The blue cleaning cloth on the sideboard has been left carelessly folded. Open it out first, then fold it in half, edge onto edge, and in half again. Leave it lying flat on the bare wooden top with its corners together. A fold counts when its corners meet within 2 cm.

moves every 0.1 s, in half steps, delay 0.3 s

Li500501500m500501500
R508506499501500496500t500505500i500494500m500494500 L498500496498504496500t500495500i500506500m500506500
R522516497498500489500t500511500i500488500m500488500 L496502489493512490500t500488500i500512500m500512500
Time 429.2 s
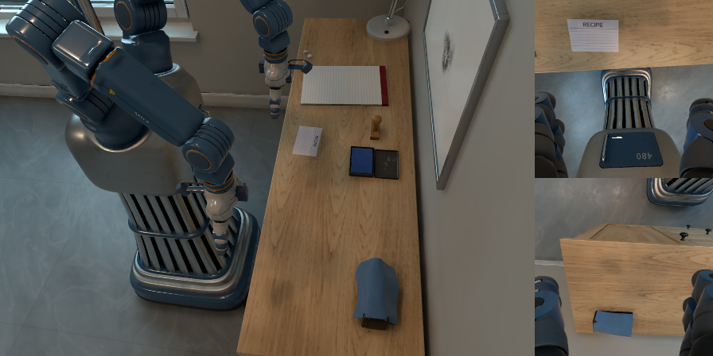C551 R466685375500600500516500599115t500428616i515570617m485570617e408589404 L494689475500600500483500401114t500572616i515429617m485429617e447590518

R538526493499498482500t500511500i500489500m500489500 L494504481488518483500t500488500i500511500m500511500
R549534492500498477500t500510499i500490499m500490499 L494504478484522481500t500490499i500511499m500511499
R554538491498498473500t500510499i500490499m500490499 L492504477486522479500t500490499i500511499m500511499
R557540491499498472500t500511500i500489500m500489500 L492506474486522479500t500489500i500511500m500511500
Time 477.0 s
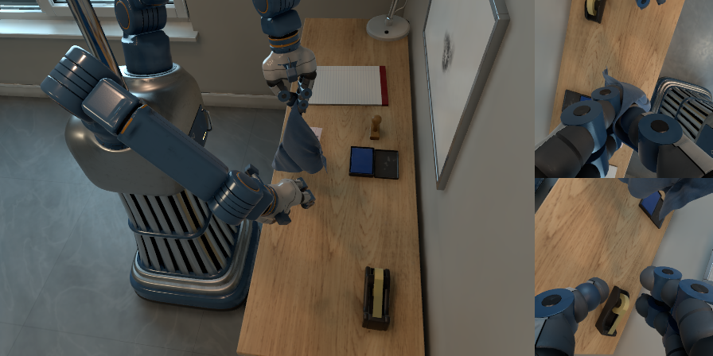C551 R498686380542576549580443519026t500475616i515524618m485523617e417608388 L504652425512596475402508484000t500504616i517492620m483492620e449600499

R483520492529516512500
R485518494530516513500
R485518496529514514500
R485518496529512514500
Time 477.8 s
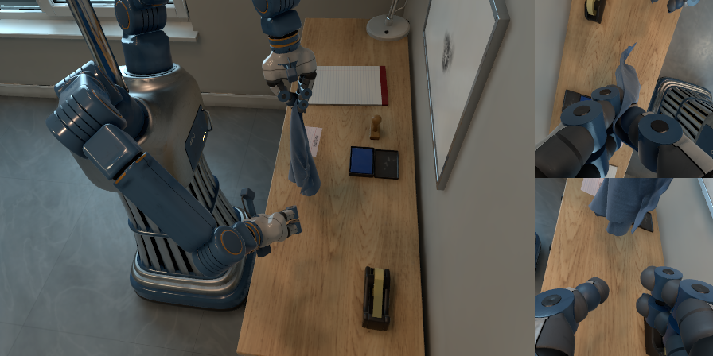C551 R492695377546559567588458477026t500475616i515524618m485523617e417619380 L504652425512596475402508484000t500504616i517492620m483492620e449600499

R484518498531512516500
R484518498529512514500
R484518498528514516500
R487516500525512514500
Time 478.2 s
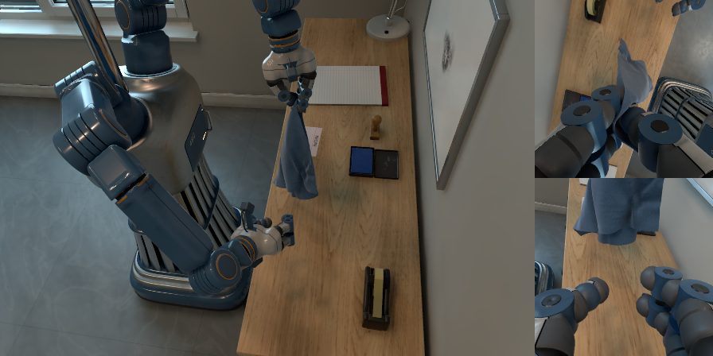C551 R489699377546548575589476461026t500475616i515524618m485523617e417626377 L504652425512596475402508484000t500504616i517492620m483492620e449600499

R489512502520508510500
R493506500511504506500
hold
R499500502500500500500
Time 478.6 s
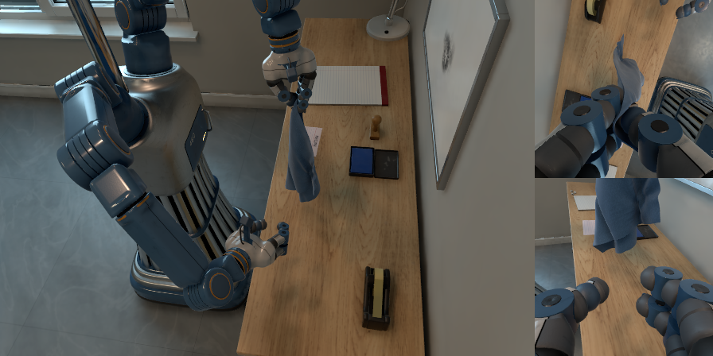C551 R485703376549536579586497449026t500475616i515524618m485523617e416634374 L504652425512596475402508484000t500504616i517492620m483492620e449600499

hold
hold
hold
hold
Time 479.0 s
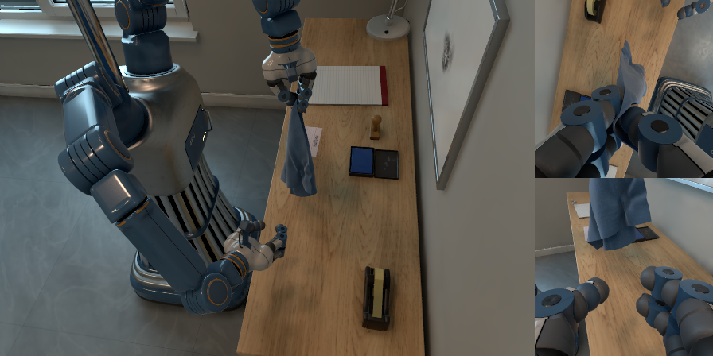C551 R485704376549534580585500448026t500475616i515524618m485523617e416634374 L504652425512596475402508484000t500504616i517492620m483492620e449600499

hold
hold
hold
hold
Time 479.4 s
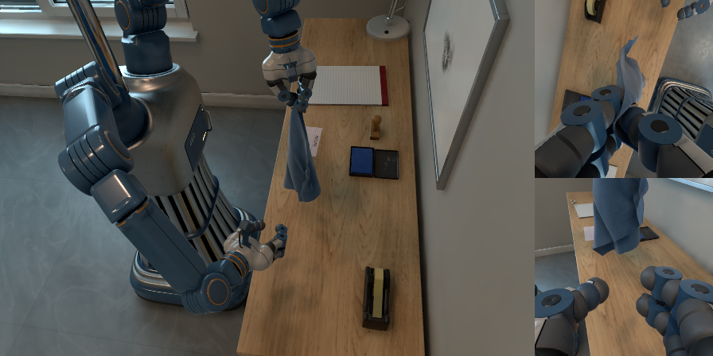C551 R485704376549535580585500448026t500475616i515524618m485523617e416634374 L504652425512596475402508484000t500504616i517492620m483492620e449600499

hold
hold
hold
hold
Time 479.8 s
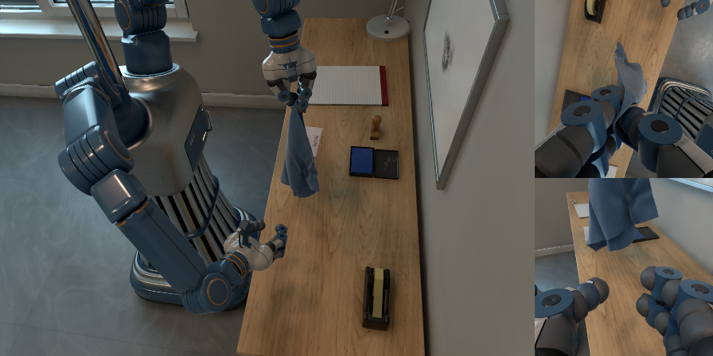C551 R485704376549535580585500448026t500475616i515524618m485523617e416634374 L504652425512596475402508484000t500504616i517492620m483492620e449600499

hold
hold
hold
hold
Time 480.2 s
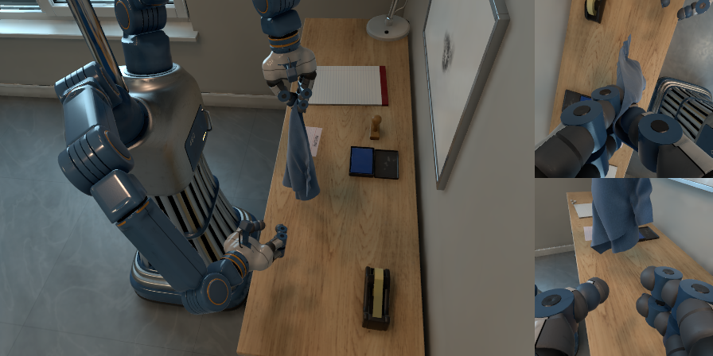C551 R485704376549535580585500448026t500475616i515524618m485523617e416634374 L504652425512596475402508484000t500504616i517492620m483492620e449600499

hold
hold
hold
hold
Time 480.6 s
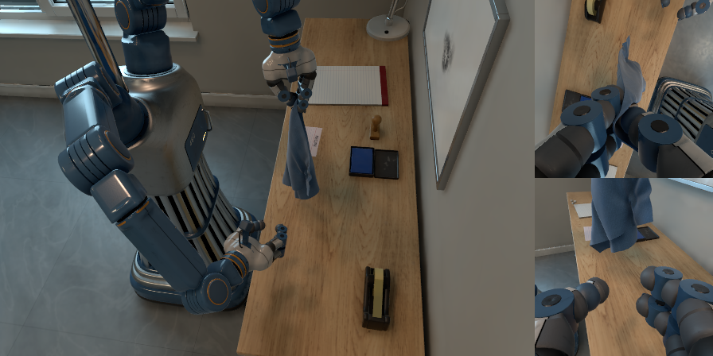C551 R485704376549535580585500448026t500475616i515524618m485523617e416634374 L504652425512596475402508484000t500504616i517492620m483492620e449600499

hold
hold
hold
hold
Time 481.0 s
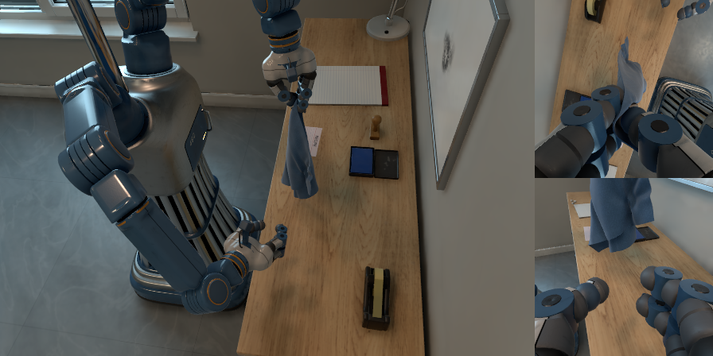C551 R485704376549535580585500448026t500475616i515524618m485523617e416634374 L504652425512596475402508484000t500504616i517492620m483492620e449600499

hold
R505492504500498500500 L500500500500504500500
R508486509500494500500 L500500500500510500500
R514480515499492502500 L500500500500512500500
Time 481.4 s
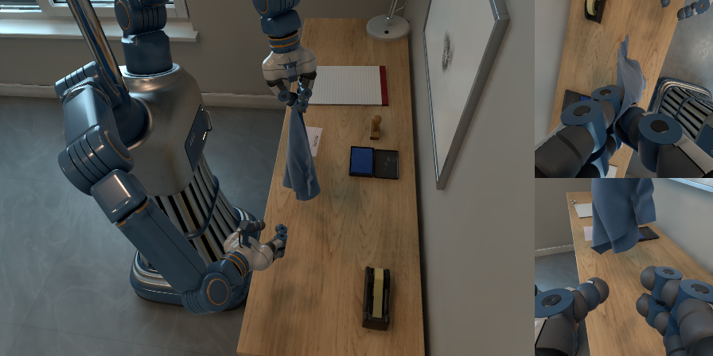C551 R485704376549535580585500448026t500475616i515524618m485523617e416634374 L504652425512596475402508484000t500504616i517492620m483492620e449600499

R517476518496492502500 L500498500500512500500
R518474519497490500500 L499498502500514500500
R518474519497488500500 L499498502500514500500
R518474519499488502500 L500500500500514500500
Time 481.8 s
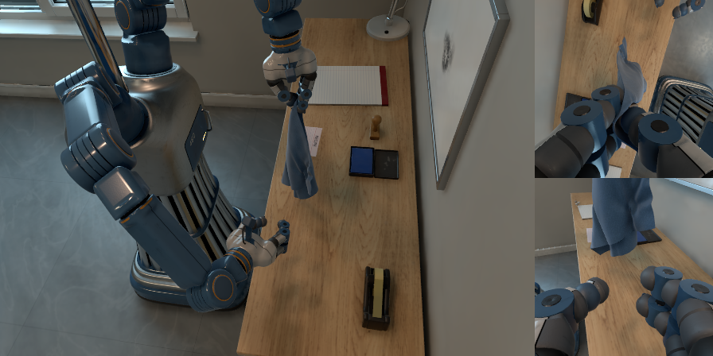C551 R487701379545535582587500452026t500475616i515524618m485523617e418632375 L504652425510596474401508491000t500504616i517492620m483492620e450600500

R518474519497490500500 L500500500500514500500
R517474520497490500500 L499500502500514500500
R517474518496490502500 L499500502500514500500
R518474519496490502500 L498498499500516500500
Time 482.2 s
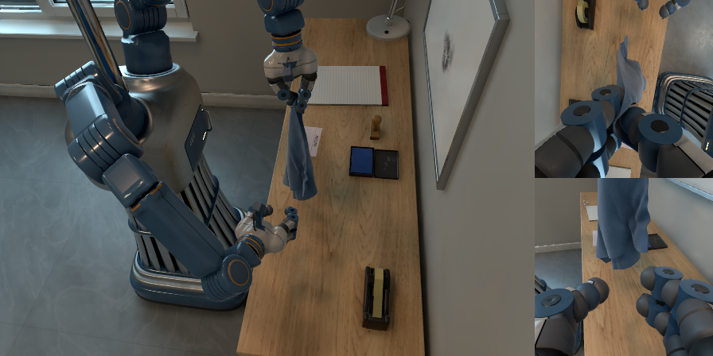C551 R491696382539537584591500458026t500475616i515524618m485523617e421631377 L504652425508596473400508500000t500504616i517492620m483492620e451601500

R517476518499490502500 L498498499500514500500
R514480515500492500500 L500500500500512500500
R509486512499494502500 L500500500500510500500
hold
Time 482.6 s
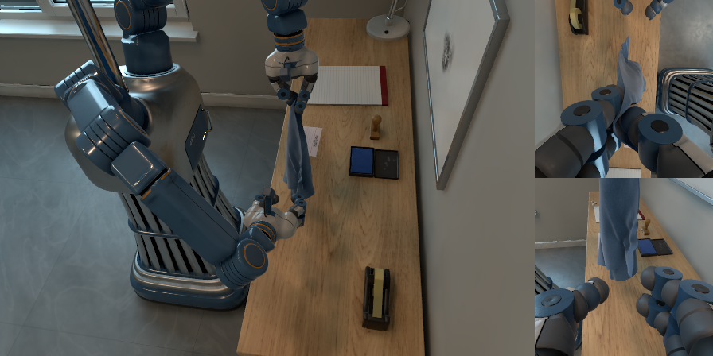C551 R495690386532540586594500465026t500475616i515524618m485523617e425629380 L504652425505596473401508512000t500504616i517492620m483492620e453603500

hold
R498500499
hold
L499498502
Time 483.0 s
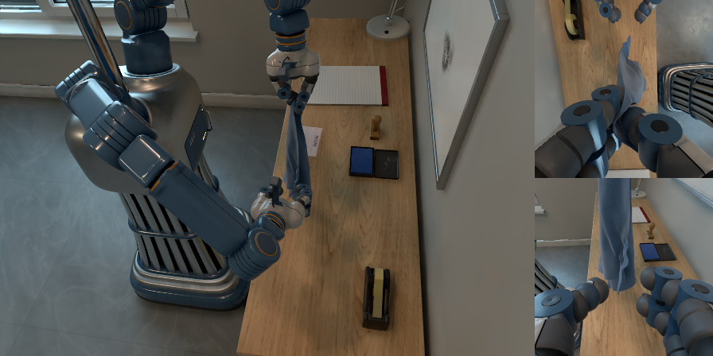C551 R497687389527541587595501470026t500475616i515524618m485523617e427629382 L504652425503596473402508518000t500504616i517492620m483492620e454604500

hold
hold
hold
hold
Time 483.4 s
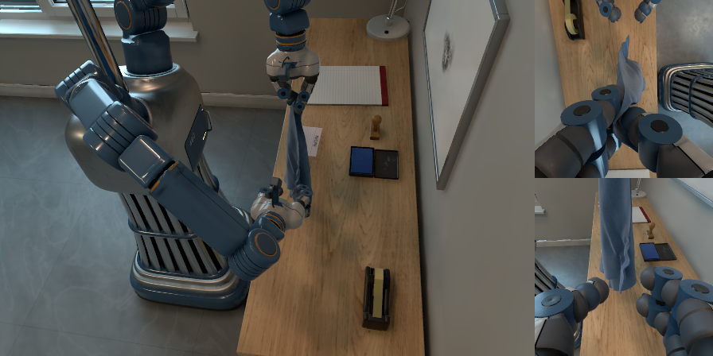C551 R497687388527541587595501470026t500475616i515524618m485523617e427629382 L504652425503596473402508518000t500504616i517492620m483492620e454604500

hold
hold
hold
hold
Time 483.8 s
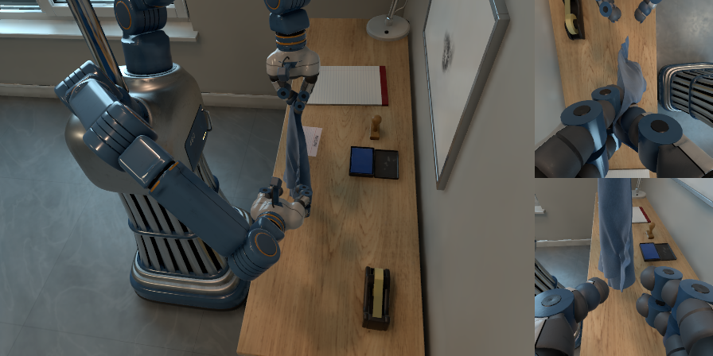C551 R497687388527541587595501470026t500475616i515524618m485523617e427629382 L504652425503596473402508518000t500504616i517492620m483492620e454604500

hold
hold
R504506515
R510512530
R512514537
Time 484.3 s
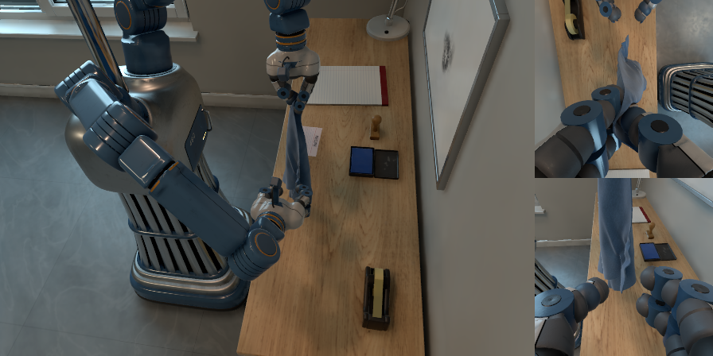C551 R497687388527541587595501470026t500475616i515524618m485523617e427629382 L504652425503596473402508518000t500504616i517492620m483492620e454604500

R511516536
R509516534
R510516533
R510516533
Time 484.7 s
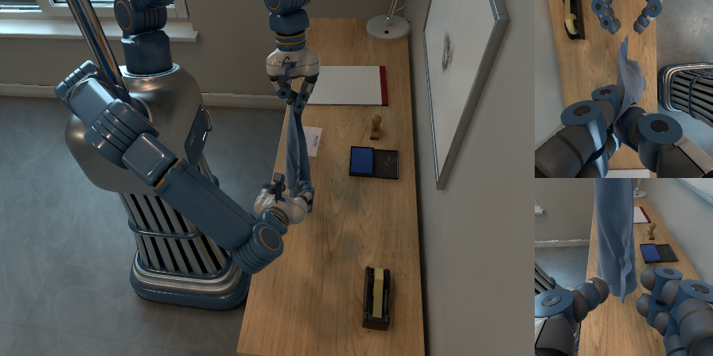C551 R499689394527541587595501470026t500475616i515524618m485523617e428628383 L504652425503596473402508518000t500504616i517492620m483492620e454604500

R509514532
R506508519
hold
hold
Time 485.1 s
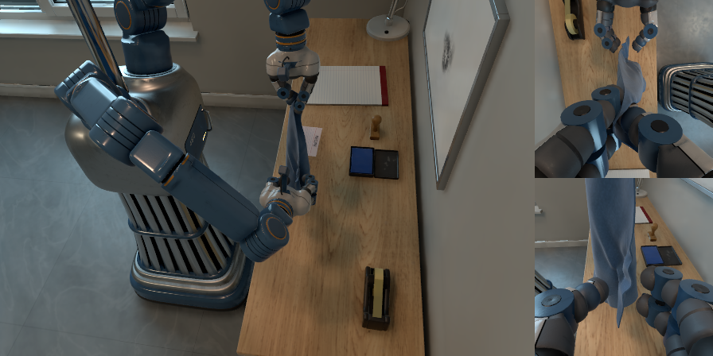C551 R501694402527541587595501470026t500475616i515524618m485523617e430628384 L504652425503596473402508518000t500504616i517492620m483492620e454604500

hold
hold
hold
hold
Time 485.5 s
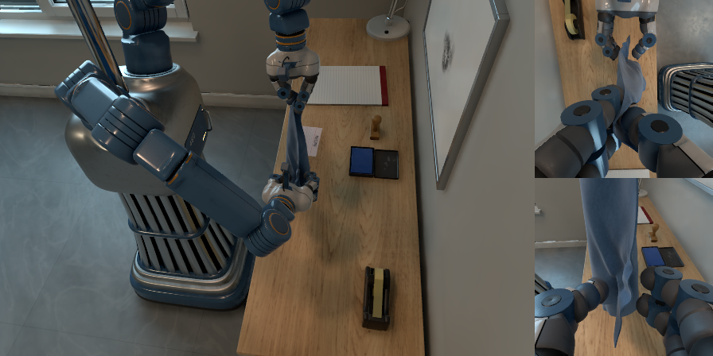C551 R502694403527541587595501470026t500475616i515524618m485523617e430628385 L504652425503596473402508518000t500504616i517492620m483492620e454604500

Rt500506500i500494500m500495500
hold
Rt500506500i500494500m500495500
Rt500506500i500494500m500494500
Rt500506500i500494500m500494500
Rt500506500i500493502m500494500
Rt500506499i500492501m500493502
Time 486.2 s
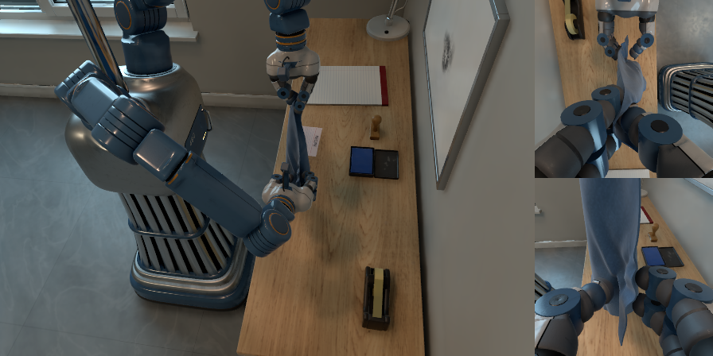C551 R502694403527541587595501470016t500480616i515519618m485519618e430628384 L504652425503596473402508518000t500504616i517492620m483492620e454604500

Rt500506499i500491500m500493501
Rt500506500m500493500
Rt500505500m500494498
Rt500505500i500496498m500495499
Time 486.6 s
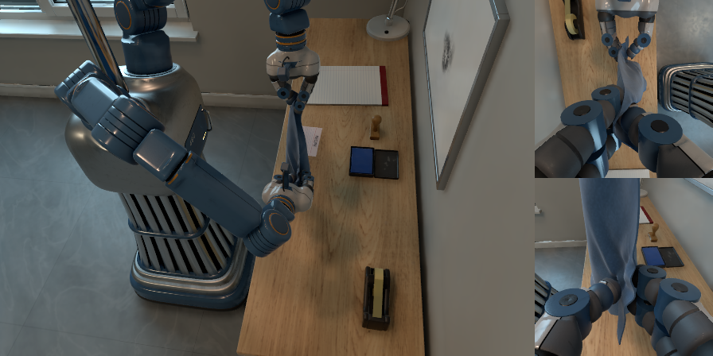C551 R502694403527541587595501470002t500488616i515512620m485513620e430628384 L504652425503596473402508518000t500504616i517492620m483492620e454604500

Rt500505500
hold
Ri499502501
hold
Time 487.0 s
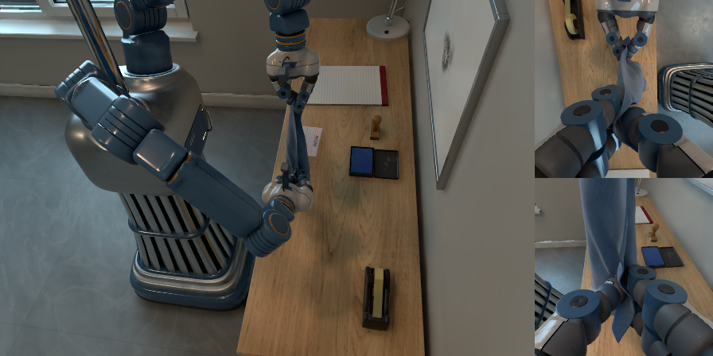C551 R502694403527541587595501470000t500492617i516508619m485509620e430628384 L504652425503596473402508518000t500504616i517492620m483492620e454604500

Rt500506496i499498499m500498499
Rt500510494i499493497m500494497
Rt500513491i500489495m501490495
hold
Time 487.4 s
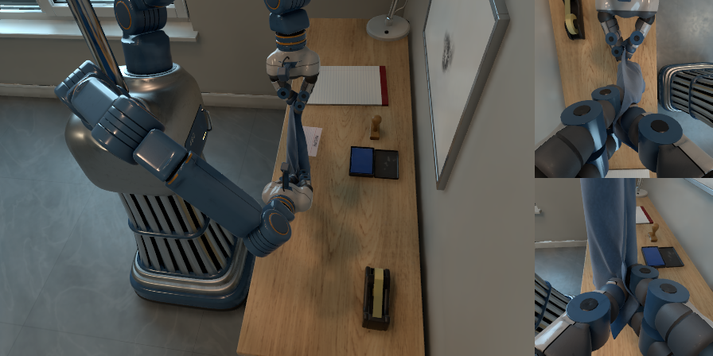C551 R502694403527541587595501470000t500494617i516510620m484509620e430628384 L504652425503596473402508518000t500504616i517492620m483492620e454604500

hold
hold
hold
R504492495492502497500i498491495 L505502504500500497500
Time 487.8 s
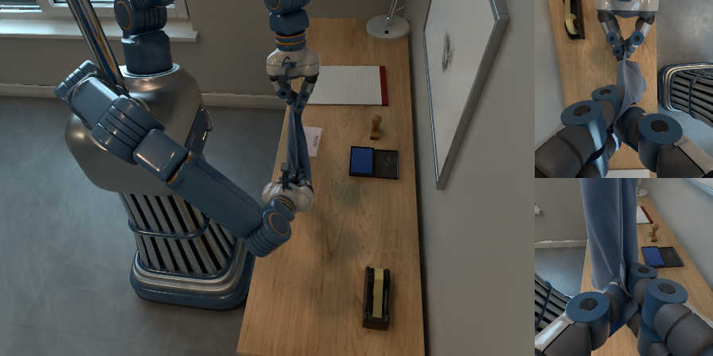C551 R502694403527541587595501470000t500496616i517508620m483508620e430628384 L504652425503596473402508518000t500504616i517492620m483492620e454604500

R508484486484502495500 L511502508499500494500
R511476478476504495500 L519502514498498493500
R515470474469506494500 L524504518497498490500
R516468472466506495500 L524506518498498489500
R516468469465506493500 L526506519498498489500
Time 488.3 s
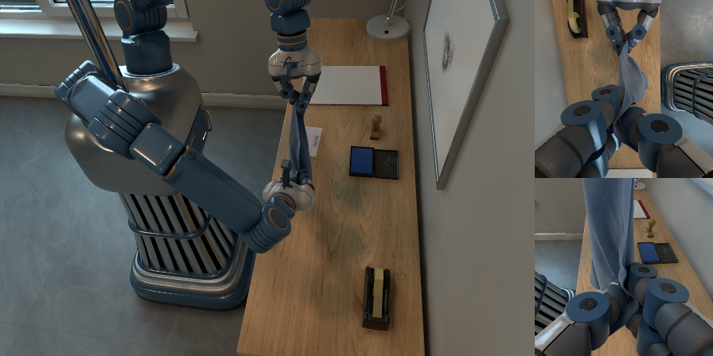C551 R503692401530547583595496469000t500496616i517508620m482508619e430625385 L506653426505596472402510518000t500504616i517492620m483492620e454603501

R517468468465508493500 L527506518498496489500
R519468472468508493500 L527508518498496489500
R524472478468506493500 L531514516498498489500
R531474486465506493500 L536520515498500486500
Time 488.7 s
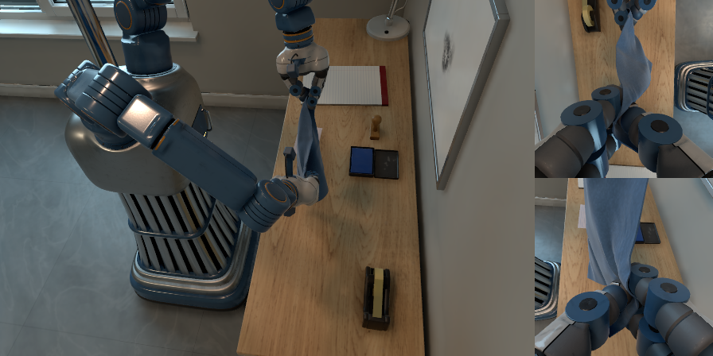C551 R507686395536565567593483467000t500497615i517509620m482508619e427615390 L512654430513595471403519516000t500504616i517492620m483491620e454601504

R533476490465506493500 L541524516499500484500
R534474491466506492500 L541524516499500484500
R534474491466508492500 L539524515499502484500
R536476492466508492500 L540526513498502483500
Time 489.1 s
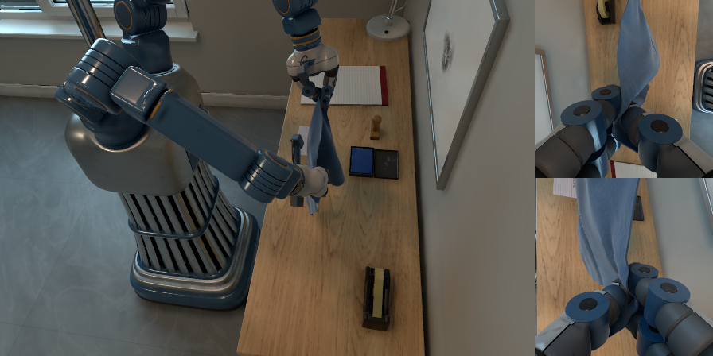C551 R514679390543579544590468469000t500497615i517509620m482508619e426605397 L521659434524592470405529514000t500504616i517492620m483491620e455601507

R536480492468506493500 L542526514498500483500
R539484492468504493500 L543528513499500484500
R546498495473504492500 L551534506498500483500
R555512497477502490500 L557540501497500480500
